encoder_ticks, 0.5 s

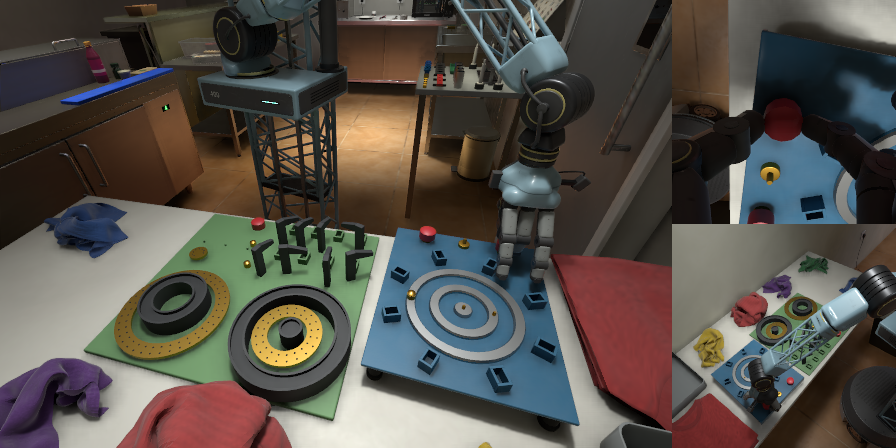R joints -84 59 -13 74 13 48 50, 261 797 87, 3 0 -100, 95 31 3, 30, tips 0 -28 175, 30 97 175, 0 25 178, -30 100 174. Torso joints 573. Camera 889 744 533, -70 -39 -60, -47 88 -3
1092,2718,1896,2888,2199,2595,2617,30,0,-28,175,30,97,175,0,25,178,-30,100,174,573

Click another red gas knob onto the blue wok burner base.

1093,2731,1898,2883,2200,2588,2617,13,0,6,160,30,95,176,0,-25,149,-30,96,176,573
